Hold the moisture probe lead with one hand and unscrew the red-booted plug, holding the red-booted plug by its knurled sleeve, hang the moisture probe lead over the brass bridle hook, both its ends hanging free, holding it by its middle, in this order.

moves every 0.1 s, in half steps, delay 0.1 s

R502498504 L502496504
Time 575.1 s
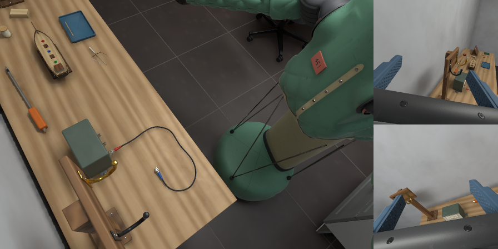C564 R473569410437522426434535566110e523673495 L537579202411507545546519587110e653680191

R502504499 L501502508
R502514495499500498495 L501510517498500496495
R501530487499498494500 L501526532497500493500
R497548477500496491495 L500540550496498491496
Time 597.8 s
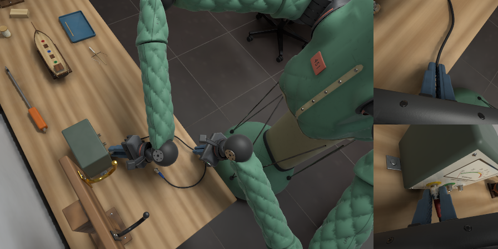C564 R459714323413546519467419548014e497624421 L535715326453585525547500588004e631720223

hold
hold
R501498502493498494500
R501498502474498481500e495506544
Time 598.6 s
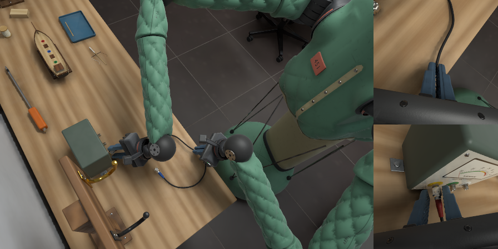C564 R459714322423563506455438564023e497627434 L535715326453585525547500588004e631720223

R505498496414498439500
R505496496414498439500e536574631
R504498498415500441500
R504494498428500451500
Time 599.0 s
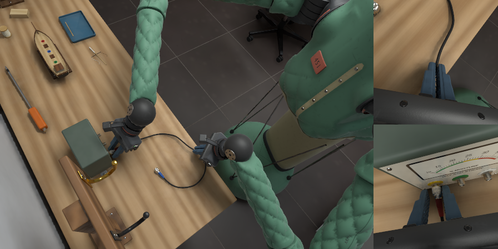C564 R460715321457580458443512581023e502641465 L535715327453585525547500588004e632720223

R502494499438498459500e528550553
R503494497445498463500
R503494497451500467500
R504494498457500471500
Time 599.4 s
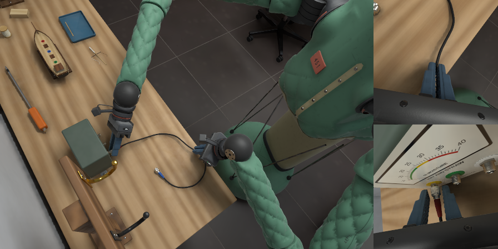C564 R460714321481562424455563563023e509652480 L535715327453585524547500588004e631720223

R502494499465500476477
R501496502479500487500
R503498501492500497500
hold
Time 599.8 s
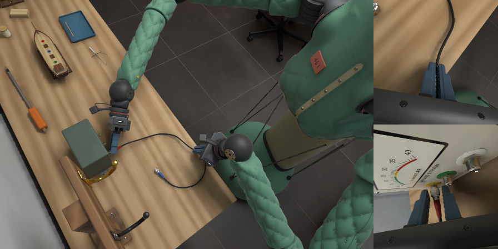C564 R460714321489544411468583545015e514664484 L535715327453585524547500588004e631720223

R504498498503500503500
R504498498518500512500e479460483
R504500500532500523500e466426473
R504500500541500530500
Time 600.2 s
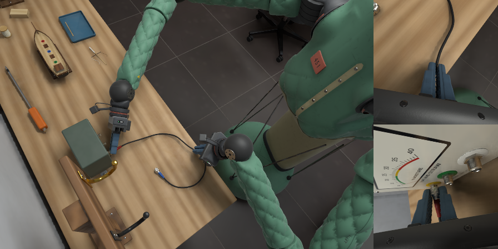C564 R460714321488548413466580549014e512660483 L535715327453585524547500588004e631720223

R504500500545498533500
R504500500548498536500
R505500502556498539500
R503500503566498545500e466446417
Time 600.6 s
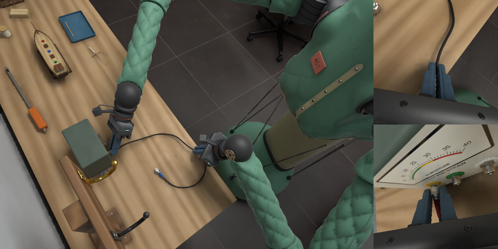C564 R460714321473570434450549572014e507647477 L535715326453585525547500588004e631720223

R503500503569496548500
R503498503573496551500e467440379
R503498503570498550500
R504498505572498549500e480452360
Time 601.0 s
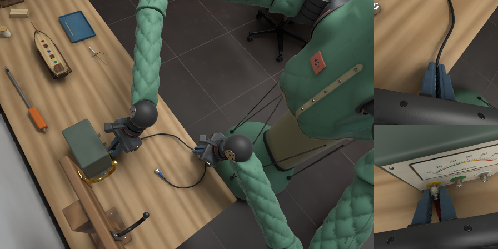C564 R459714322444579474444487582014e499634457 L535715326453585525547500588004e631720223

R504496505571498547500
R504496505571498547500e497466355
R504494505562498541500
R506494504549500531500
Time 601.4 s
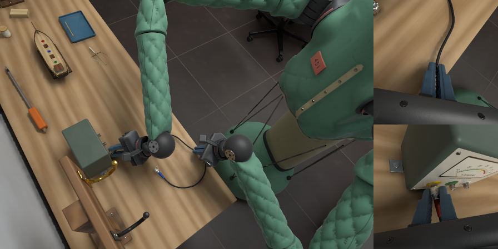C564 R459714323418556512460429558014e497623428 L535715326453585525547500588004e631720223

R506496504528500518500
R506496504
hold
hold
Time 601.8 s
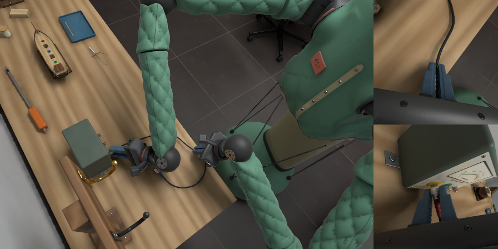C564 R459714323410538522473412540014e498621415 L535715327453585525547500588004e631720224

R505496502500500500510
R502498499497500497509
R502498499480500485500
R502500499458500468500
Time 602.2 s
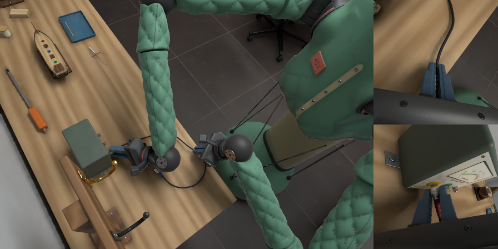C564 R459714323411539522472413541015e497621415 L535715327453585525547500588004e631720223

R501502502436500454500e495530622
R503502501419500444500
R505500498413498440500e513562660
R505498498413498440500
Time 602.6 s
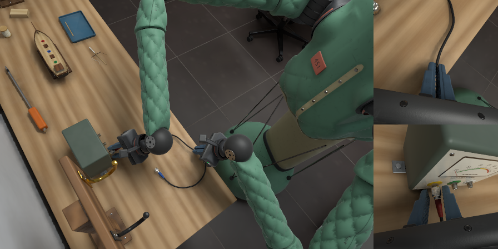C564 R459715322428570498450451572023e497627440 L535715327453585525547500588004e631720223

R505496496414498437500e533582636
R505496496414498439500e538578617
R503494497425500448500
R502496499435500456500
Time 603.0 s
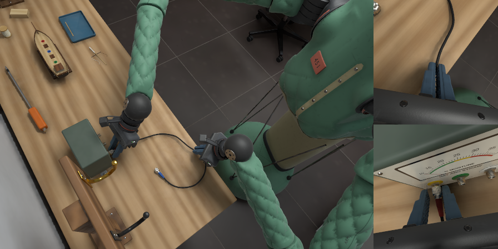C564 R460715321463578449444525579023e503642469 L535715326453585525547500588004e632720223

R504494498441500460500
R504494498447500464500e532582534
R502494499453500468500
R502496499463500475477
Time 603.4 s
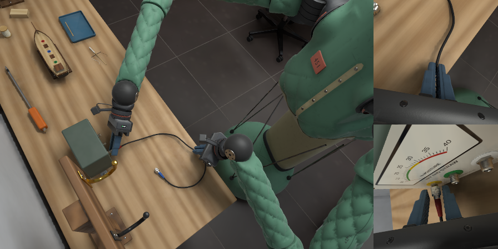C564 R460714321484557420460571558023e510655481 L535715327453585525547500588004e632720223

R500494500477500488500
R504498500492500497500
hold
R504498498507500506500e495500489
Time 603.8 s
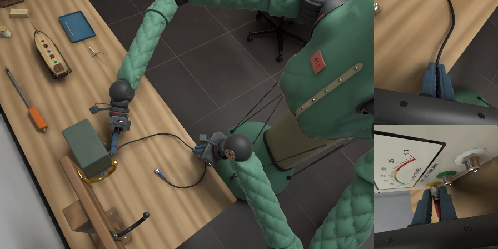C564 R460714321489543411469584544014e515667484 L535715327453585524547500588004e631720223

R504498500522500516500
R504500500537500525500e466428471
R504500500545498533500
R504500500548498536500
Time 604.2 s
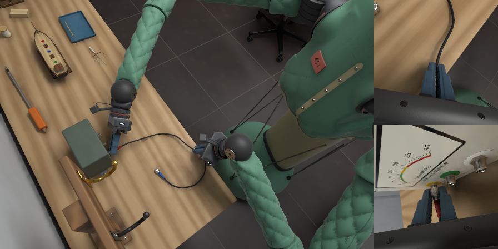C564 R460714321484556419461572557014e511656482 L535715327453585524547500588004e632720223

R503500501554498538500e469454444
R503500503562498543500
R503500503569498548500e462442403
R501500502571496552500
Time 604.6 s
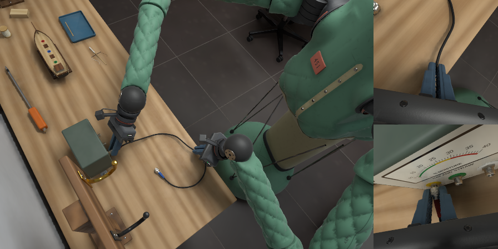C564 R460714321464577447446529579014e505646472 L535715327453585524547500588004e631720223

R501498502570496550500e468442378
R502498504570498550500
R502498504572498549500e482452359
R502496504572498549500
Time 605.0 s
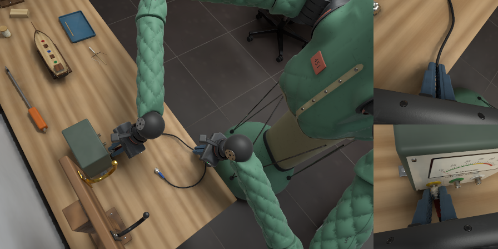C564 R459714322434574489447464577014e498632448 L535715326453585525547500588004e631720223

R502496504566498545500
R502494504556498539500
R501496502537500525510
R503496501518500512509
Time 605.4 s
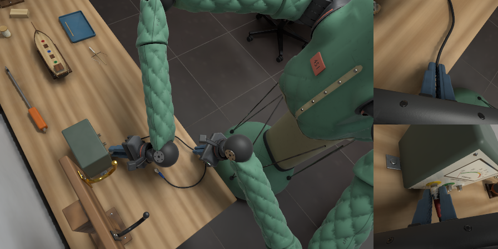C564 R459714323413545519468417546014e497625421 L535715326453585525547500588004e631721223

hold
hold
R501498502490500491500
R501500502469500479500
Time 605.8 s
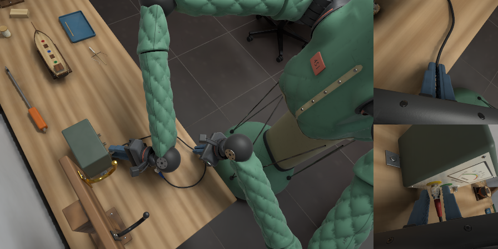C564 R459714323410538523472412539023e497624416 L535715327453585525547500588004e631721223

R501500502447500464500e495522594
R503500501430500450500
R504498498418498442500
R504502500412498438500e521572657
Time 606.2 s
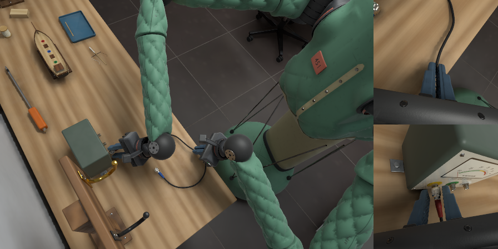C564 R459714322424564504454441566023e497628436 L535715326453585525547500588004e631719223

R504500498412498438500
R504498494414498439500e537576624
R505494496419500444500
R504492498429500453500e534560572
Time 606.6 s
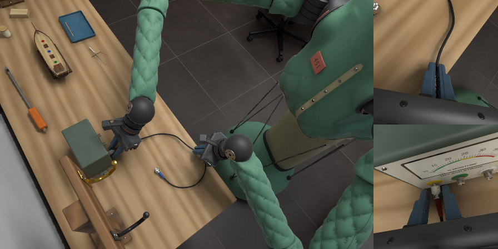C564 R460715321458579456443515581023e503643467 L535715326453585524547500588004e631720223

R504496498440498458500
R501494497446498462500
R502494499453500468500
R502496499457502471500
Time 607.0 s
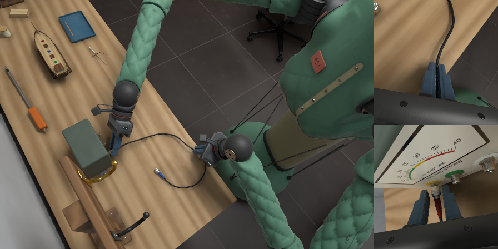C564 R461714321482561423457566562023e509653480 L535715327453585524547500588004e632720223

R502496499467500480477
hold
hold
R504498498500500500500
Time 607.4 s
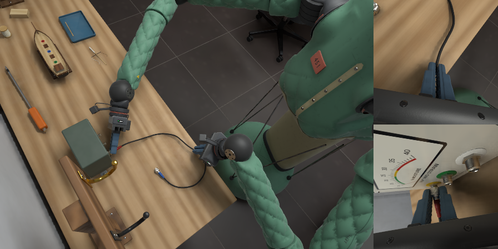C564 R460714321490544411468584545014e515666484 L535715327453585524547500588004e632720223

R504498500509500505500e491490489
R504498500525500517500e473446479
R504500500538500527500
R504500500544498531500
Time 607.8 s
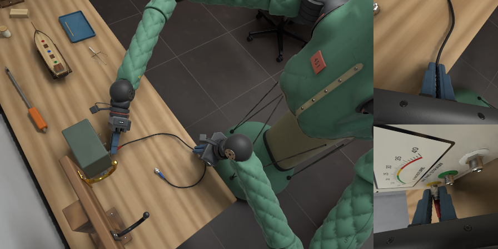C564 R460714321487550415464578552014e512659483 L535715327453585524547500588004e631720223

R505500502546498535500
R505502502552498538500
R505502502561498543500e466446428
R503500503569498548500
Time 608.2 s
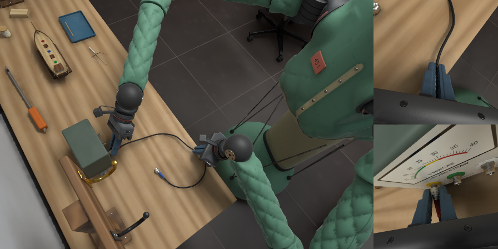C564 R460714321470572438449543574014e506647475 L535715326453585525547500588004e632720223

R503500503572498549500
R504498505572496549500e470440376
R504498505571496547500
R505498507572498549500
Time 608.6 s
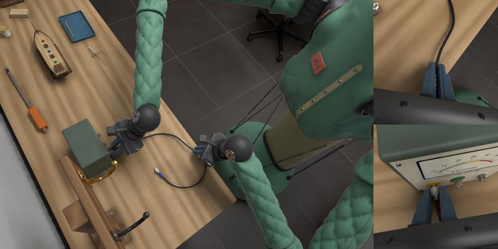C564 R459714322440578479445479581014e499633454 L535715326453585525547500588004e631720223

R505496507572498549500e492462357
R505496507568498545500e500468360
R507496506555500537500
R507496506536500523500
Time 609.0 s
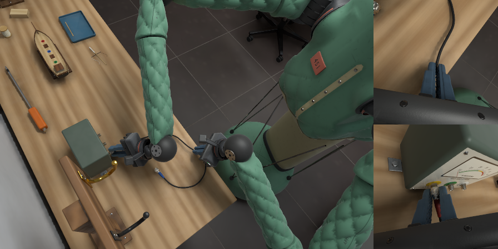C564 R459714323415551515463424554014e497623424 L535715326453585525547500588004e631720223

R507496506519500509500
hold
hold
hold
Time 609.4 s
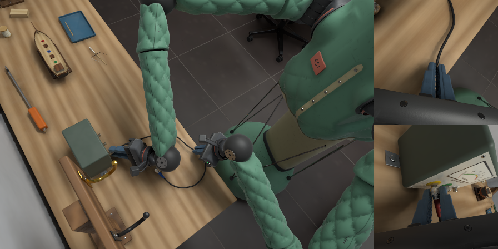C564 R459714323410539522472413540014e497622415 L535715327453585525547500588004e631720224

R505496502500502500510
R503498501497500497509
R503498501480500485500
R503500501458500468500
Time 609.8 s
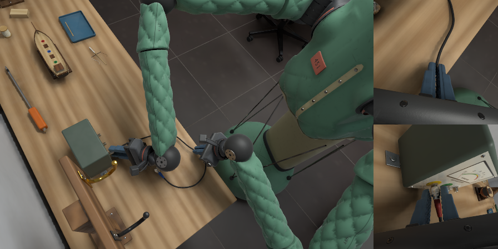C564 R459714323411541521470414542023e497622416 L535715327453585525547500588004e631720223

R500500500436500454500
R502500499420500443500e503546647
R504500498412500438500
R505498498412500438500e525572653
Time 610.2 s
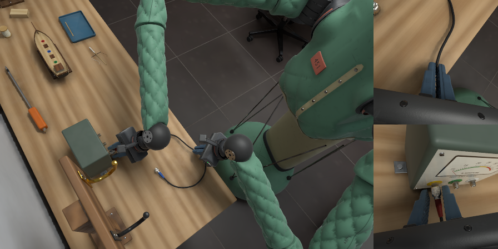C564 R460714322433573492447460575023e497628440 L535715327453585525547500588004e631720223

R503498497414500439500
R505494496415500441500e538576617
R504494498426498450500
R502494499436498458500
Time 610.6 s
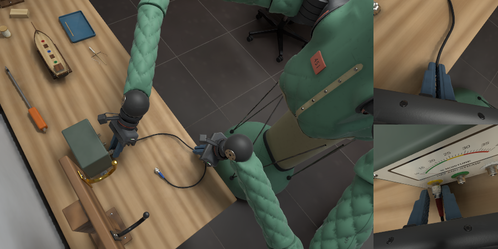C564 R461715321467576444446534577023e503643470 L535715327453585525547500588004e632720223

R503494497445500463500
R501494497451500467500
R502494499457500471500
R502496499463500475477
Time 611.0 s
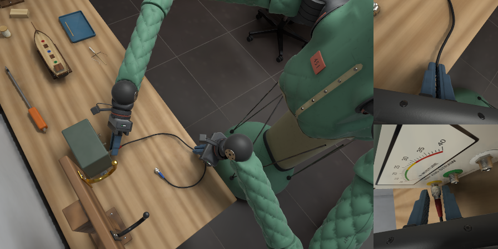C564 R460714321485555418461573556023e510653481 L535715327453585525547500588004e631720223

R503496501476500484500
hold
hold
hold
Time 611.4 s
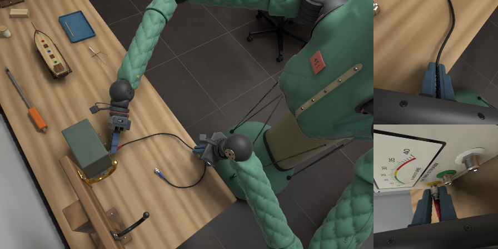C564 R460714321489544411469584545014e514665484 L535715327453585524547500588004e631720223

R504498498513500510500e486478484
R504500498529500520500e474446474
R504500500541500530500
R504500500545498533500
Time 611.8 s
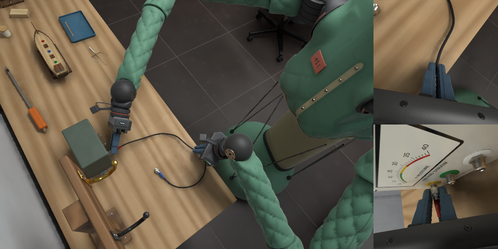C564 R460714321484555418461573556014e511657483 L535715327453585524547500588004e631720223

R504500500548498536500
R504502500554498539500
R503502501566498545500e464446418
R503502501569496548500
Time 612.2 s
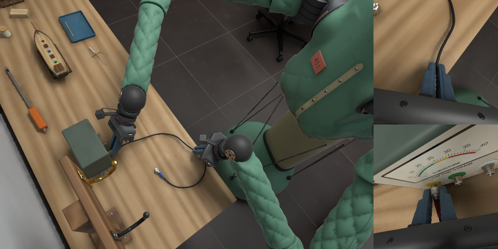C564 R460714322465576445446532578014e506646474 L535715326453585524547500588004e632720223

R501500502573496551500e465442386
R501498502572498549500
R502498504572498549500e477450364
R502498504571496547500
